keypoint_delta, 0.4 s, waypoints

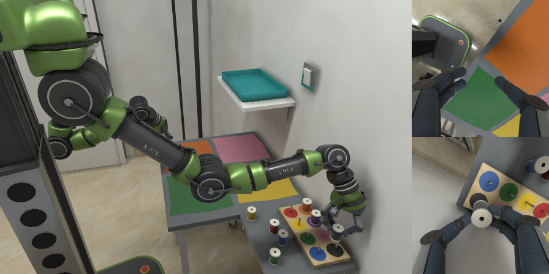R 379 661 581, -1 100 0, -70 -1 71, 23, tips 0 -20 145, 12 21 146, -12 19 146. L -217 645 1022, 0 100 0, 71 0 70, 46, tips 0 32 146, 12 -31 147, -12 -31 147. Base. Camera 777, -2 50 87, 100 3 0

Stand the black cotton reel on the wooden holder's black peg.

R509509498491499511512500491t500508497i500493498m500493498 L500500500503500503496500497t500500500i500499500m500499500 B500500500
